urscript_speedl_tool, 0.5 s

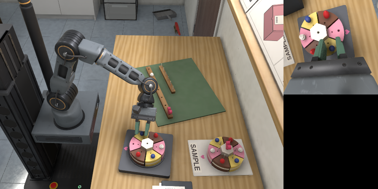R 0 913 676, -13 70 -70, -98 0 18, 28. Base. Camera 1002, 0 72 70, 100 0 0

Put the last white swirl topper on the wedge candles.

speedl(in_tool([-0.022, -0.007, -0.085, 0.18, 0.00, -0.14]), a=5)
rq_move(179)
set_base([0.000, 0.000, 0.000])
